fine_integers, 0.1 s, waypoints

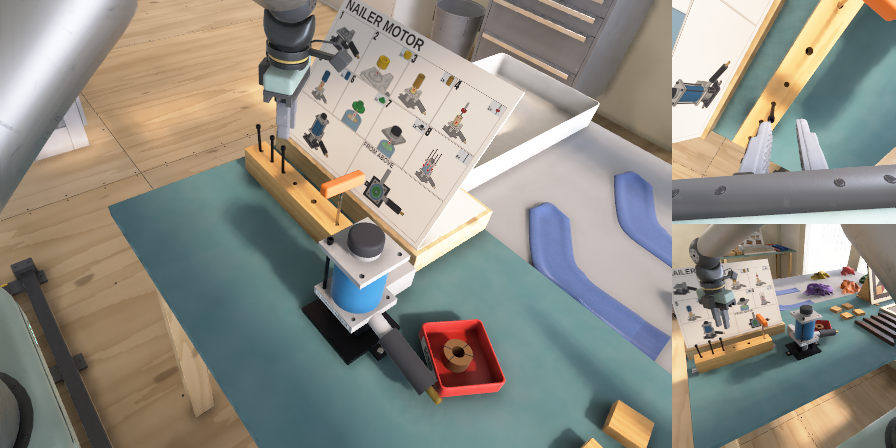R 608 241 994, -1 0 -100, -78 -62 1, 25. Camera 200 -342 1474, 49 51 -71, 78 -62 9
60820,24074,99415,28235,-13635,-116,2452

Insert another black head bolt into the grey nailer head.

61413,25426,98391,28138,-13886,-44,2452
